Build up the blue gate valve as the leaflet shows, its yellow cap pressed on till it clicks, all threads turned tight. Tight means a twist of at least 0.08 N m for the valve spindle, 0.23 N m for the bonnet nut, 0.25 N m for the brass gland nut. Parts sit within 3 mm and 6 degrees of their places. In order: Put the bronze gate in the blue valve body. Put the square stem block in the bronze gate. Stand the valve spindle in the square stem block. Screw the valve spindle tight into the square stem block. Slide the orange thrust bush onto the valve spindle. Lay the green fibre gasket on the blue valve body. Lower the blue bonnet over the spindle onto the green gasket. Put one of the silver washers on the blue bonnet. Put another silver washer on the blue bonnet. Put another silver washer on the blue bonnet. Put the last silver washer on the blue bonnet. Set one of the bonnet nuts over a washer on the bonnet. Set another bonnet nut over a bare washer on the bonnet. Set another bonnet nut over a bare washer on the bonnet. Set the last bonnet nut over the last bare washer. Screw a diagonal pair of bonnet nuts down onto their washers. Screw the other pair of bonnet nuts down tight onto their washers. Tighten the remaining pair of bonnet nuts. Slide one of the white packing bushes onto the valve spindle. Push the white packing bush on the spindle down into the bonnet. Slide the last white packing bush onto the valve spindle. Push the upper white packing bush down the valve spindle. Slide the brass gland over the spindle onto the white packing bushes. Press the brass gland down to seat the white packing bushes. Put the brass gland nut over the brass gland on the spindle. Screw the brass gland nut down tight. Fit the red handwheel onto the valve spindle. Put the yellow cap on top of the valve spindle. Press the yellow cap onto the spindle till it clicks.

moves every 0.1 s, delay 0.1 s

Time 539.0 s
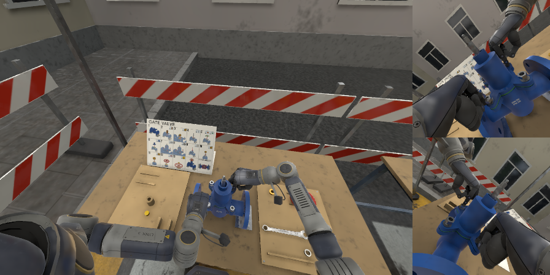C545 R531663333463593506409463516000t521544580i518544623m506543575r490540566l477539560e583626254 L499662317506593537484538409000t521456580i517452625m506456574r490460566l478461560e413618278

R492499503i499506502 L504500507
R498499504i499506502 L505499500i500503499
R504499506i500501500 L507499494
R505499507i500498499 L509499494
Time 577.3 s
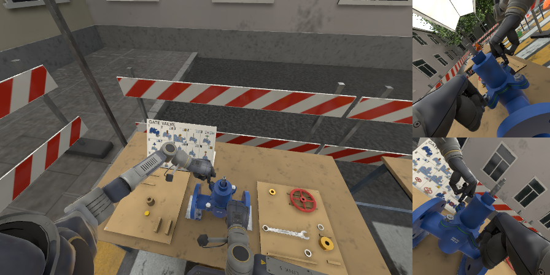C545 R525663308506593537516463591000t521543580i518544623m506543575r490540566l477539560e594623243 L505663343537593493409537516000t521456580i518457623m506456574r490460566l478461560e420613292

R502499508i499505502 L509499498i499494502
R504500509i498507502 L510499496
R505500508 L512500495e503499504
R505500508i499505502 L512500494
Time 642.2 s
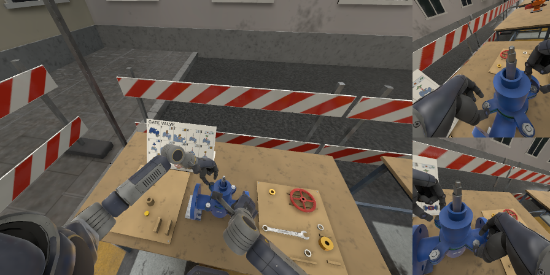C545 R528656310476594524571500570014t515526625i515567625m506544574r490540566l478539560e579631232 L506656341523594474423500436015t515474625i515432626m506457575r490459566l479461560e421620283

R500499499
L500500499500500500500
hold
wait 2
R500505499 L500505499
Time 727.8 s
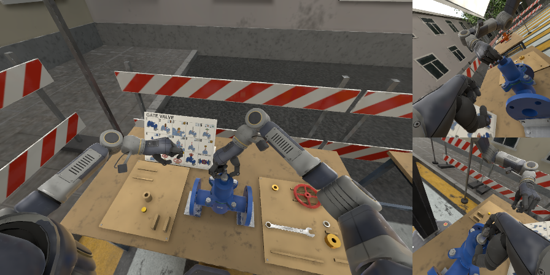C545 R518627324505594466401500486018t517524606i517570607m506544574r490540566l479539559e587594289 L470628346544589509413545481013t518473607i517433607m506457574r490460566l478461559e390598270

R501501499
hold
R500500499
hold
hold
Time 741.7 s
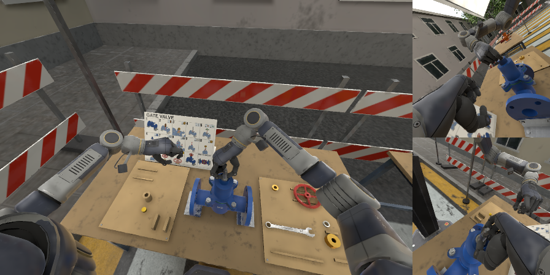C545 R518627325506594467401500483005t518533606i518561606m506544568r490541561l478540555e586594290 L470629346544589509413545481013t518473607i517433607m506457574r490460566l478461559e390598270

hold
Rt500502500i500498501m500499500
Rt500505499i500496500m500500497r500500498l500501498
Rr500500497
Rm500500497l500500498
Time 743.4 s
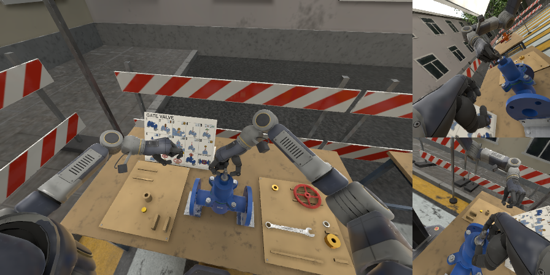C545 R518624325497594466401500511019t517523607i517570607m506544572r490541562l478540556e592595286 L470629346544589509413545481013t518473607i517433607m506457574r490460566l478461559e390598270

R502495500501521500500i500501500r500500502l500500502
R502496500501517501500r500500502
R501497499500511501500
R500498499500506500500r500499501l501499501e504499498
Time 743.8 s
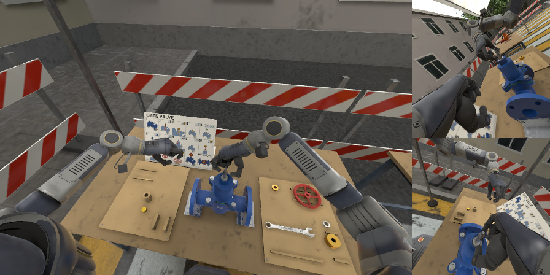C545 R518622326486594469408500539020t517523607i517571607m506544574r490541565l478540558e597600279 L470629346544589509413545481013t518473607i517433607m506457574r490460566l478461559e390598270

Rr500499501
R501500499
R501500499500500500500
hold
hold
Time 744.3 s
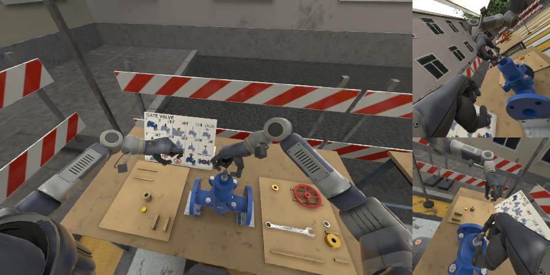C545 R518622326486594469409500542020t517523607i517571607m506544574r490540566l479539559e598600278 L470628346544589509413545481013t518473607i517433607m506457574r490460566l478461559e390598270

hold
R500500498500506500500t500505500i500495500
R501501498500514500500
R501501497500521500500i500495500
R501501497500527500500i500496500
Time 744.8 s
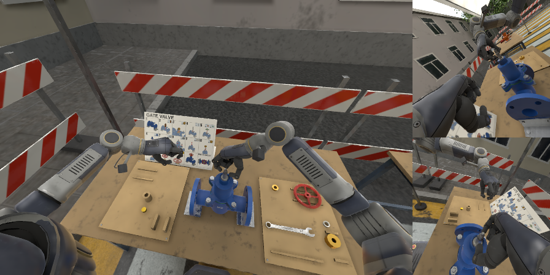C545 R518622326482594471416500555014t517527607i517567607m506544574r490540566l479539559e599601275 L470628346544589509413545481013t518473607i517433607m506457574r490460566l478461559e390598270

R501502497500530500500t500501500
R501503497500531500500t500502500i500498500e504512482
R500503497500531500500t500500499i500498499
R500502498500531500500t501507497i502492497m500500498r500501498l500500499
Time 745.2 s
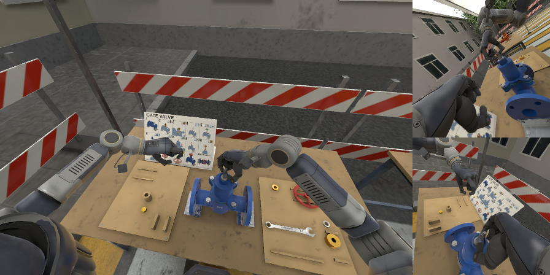C545 R518623325471594483450500586010t517529607i518564608m506544574r490540566l479539559e601607267 L470628346544589509413545481013t518473607i517433607m506457574r490460566l478461559e390598271

R500502498500531500500t500501499i500498499m500500501r500501500l500500501
R500502497501530500500t501507498i501494498m500500498r500500498l500500499
R500502497500525500500t501499502i499504502m500500501r500500501l500500501
R500501498500519500500i499505502
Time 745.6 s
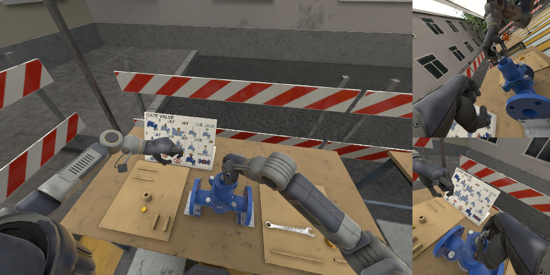C545 R517624325466594498493499600004t517532605i518560606m506544573r490541565l479539559e597613263 L470628346544589509413545481013t518473607i517433607m506457574r490460566l478461559e390598271

R500501499500512499500t501497502i499505502r500500501
R500501499500505499500i500502501
R501500499500502500500i500499500
Rt499500499
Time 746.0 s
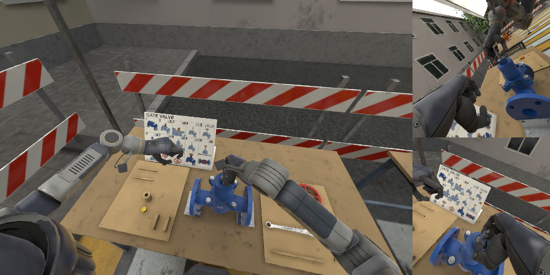C545 R517625325466594503508500600009t518530607i518565608m506544574r490541566l479539560e593616264 L470628346544589509413545481013t518473607i517433607m506457574r490460566l478461559e390598271

hold
hold
hold
R500502499e502497500
R500504499
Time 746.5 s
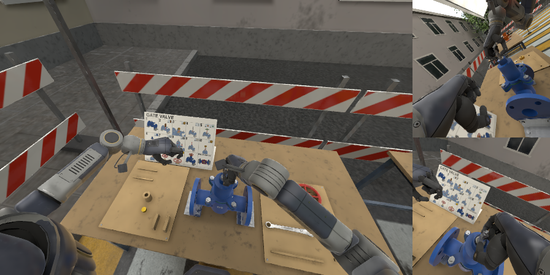C545 R517625325466594503509500600009t517530606i518564608m506544574r490541566l479539560e593616264 L470628346544589509413545481013t518473607i517433607m506457574r490460566l478461559e390598271

R501504498
R501502498
R500502499
R500502499
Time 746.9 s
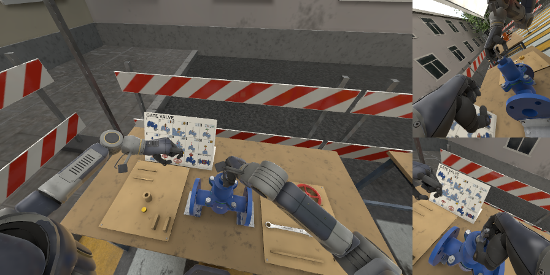C545 R517627325466594503509500600009t517530606i518564608m506544574r490541566l479539560e594616263 L470629346544589509413545481013t518473607i517433607m506457574r490460566l478461559e390598271

R501502499
R501503499
R501504499t500500501
R501504499t500500502
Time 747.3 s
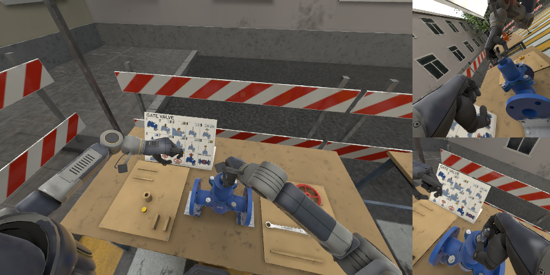C545 R517627325466594503509499600008t518531605i518564608m506544574r490541566l479539560e594616263 L470629346544589509413545481013t518473607i517433607m506457574r490460566l478461559e390598271

hold
hold
Rt499499503
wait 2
R500501500t498489503i499508499
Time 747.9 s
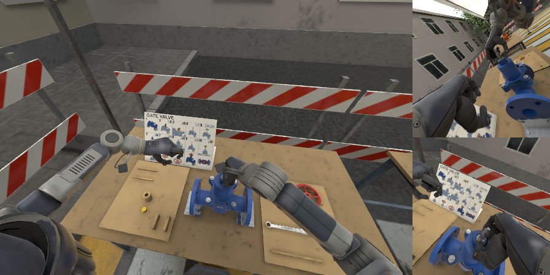C545 R517627325466594503509499600007t518531605i518564608m506544574r490541566l479539560e594617262 L470629346544589509413545481013t518473607i517433607m506457574r490460566l478461559e390598271

R500498500500499500500t497485504i499509500
R500495499500497500500t497484503i499508500
R501492499500494500500t500495499
R501493499500490500500t501502498
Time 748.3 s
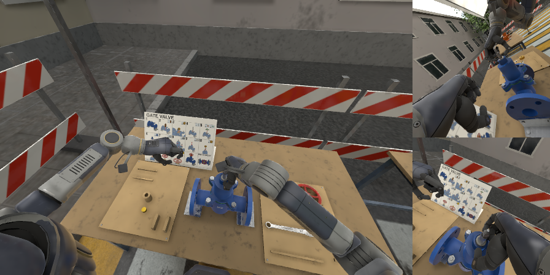C545 R517626325466594502505500600027t515516609i517573608m506544574r490541566l479539560e594616263 L470629346544589509413545481013t518473607i517433607m506457574r490460566l478461559e390598271

R502496500500486500500t501504498
R502496500500480500500t500503499
R502495501500475500500e515485503
R502494502500473500500e515483507
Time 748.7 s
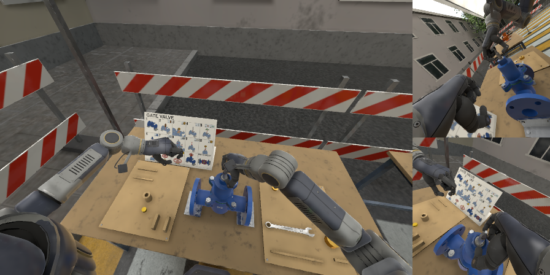C545 R518624325467594493479500598023t516520607i516573608m506544574r490541566l479539560e598613263 L470629346544589509413545481013t518473607i517433607m506457574r490460566l478461559e390598271

R502495501500471500500e511484510
R501495501500471501500e506485512
R501494500500473501500
R501495500501477501500
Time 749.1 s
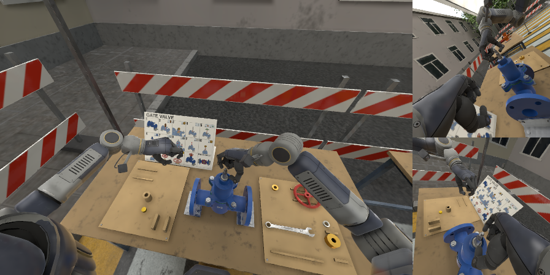C545 R518622326473594479440500580023t516521607i516573608m506544574r490541566l479539560e603605268 L470628346544589509413545481013t518473607i517433607m506457574r490460566l478461559e390598271

R500497499501483500500
R500498499500490500500
R501499499500495500500
R501499498500498500500
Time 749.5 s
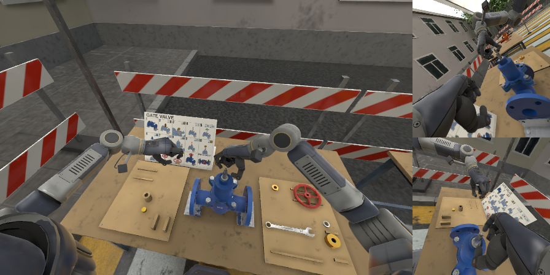C545 R519621326478594474424500565023t516521607i516573608m506544574r490541566l479539560e602602272 L470629346544589509413545481013t518473607i517433607m506457574r490460566l478461559e390598270

hold
R500500499
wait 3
R501500498501505501500t501507500i501495500
R501501498502512502500t501508500
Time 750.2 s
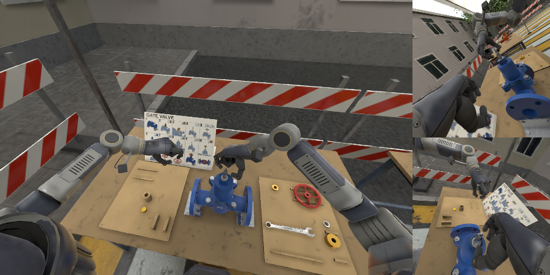C545 R519621326478594474423500564023t516521607i516573608m506544574r490541566l479539560e602602272 L470629346544589509413545481013t518473607i517433607m506457574r490460566l478461559e390598270

R501502498503518503500t501505500i501495500
R501503497504523503500t500501500i500496500e503515478
R500503497505526503500i500497500
R500503497506527503500t500501500
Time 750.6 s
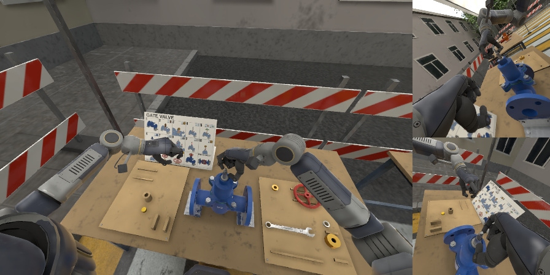C545 R519622326470594483439495579013t517527607i518568608m506544574r490541566l479539560e603607264 L470629346544589509413545481013t518473607i517433607m506457574r490460566l478461559e390598270

R499503497506528502500t500500499i500497499
R499503497506528502500t501507497i502492497m500500498r500500498l500500498
R499503498507527501500t500502499i500497499m499500500r499500500l501500500
R499503498507525500500t500500501i499502501m500500501r500500501
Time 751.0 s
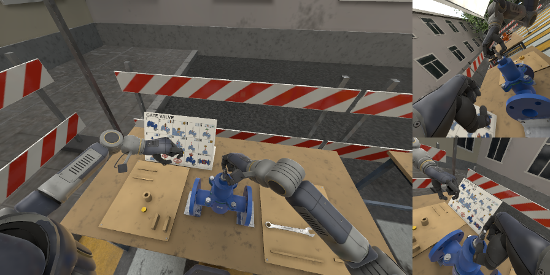C545 R518623326463593508482485597009t517529606i518563607m506543573r490540566l478539559e597618254 L470628346544589509413545481013t518473607i517433607m506457574r490460566l478461559e390598271

R499502499505521499500i499505502r500500501l500500501
R499502499503515499500
R500501499502509499500i500501500
R501500499502505499500
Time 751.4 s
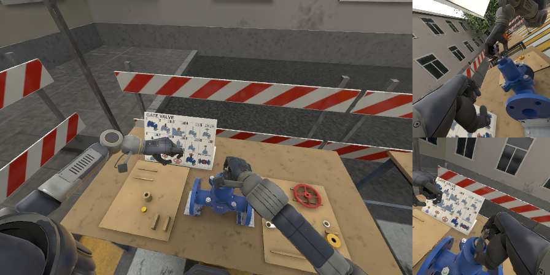C545 R517624326469591526513477597010t517529607i518565608m506543574r490540566l479539560e586626250 L470628346544589509413545481013t518473607i517433607m506457574r490460566l478461559e390598271

R501500499501502500500
hold
hold
hold
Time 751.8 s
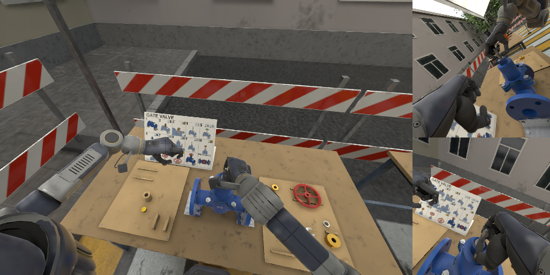C545 R517624326470591528517476596010t517529607i518565608m506543574r490540566l478539560e584627250 L470628346544589509413545481013t518473607i517433607m506457574r490460566l478461559e390598271

hold
R501501499
R501503500
R501504500
R501503500e503498499
R501503500
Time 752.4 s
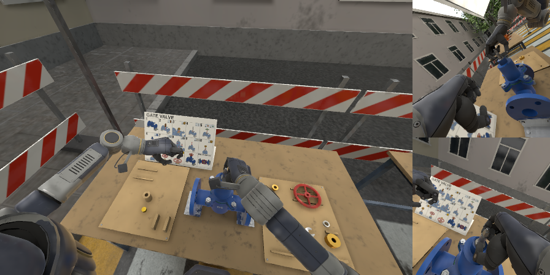C545 R517625327470591528517476596011t517529607i518565608m506543574r490540566l478539560e584627249 L470628346544589509413545481013t518473607i517433607m506457574r490460566l478461559e390598271

R501503500
R501504500
R501505500
R501506501
